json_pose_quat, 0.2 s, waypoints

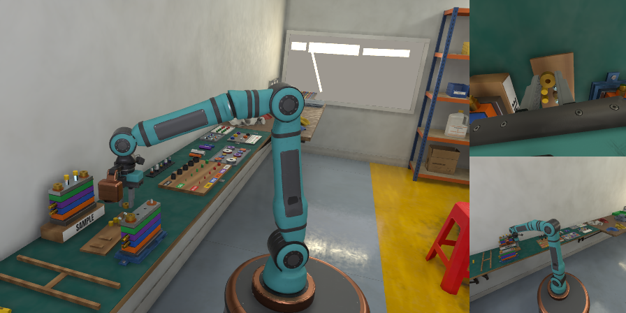R 671 52 858, 0 0 -100, -97 24 0, 25. Base. Camera 435 1218 1442, -11 -94 -32, -99 9 6
{"arm": {"position": [0.671, 0.052, 0.858], "rotation": [0.000, -0.615, 0.788, 0.000], "gripper": 0.025}, "base": [0.000, 0.000, 0.000]}

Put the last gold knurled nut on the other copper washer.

{"arm": {"position": [0.621, 0.112, 0.956], "rotation": [-0.001, -0.950, 0.312, 0.001], "gripper": 0.000}}
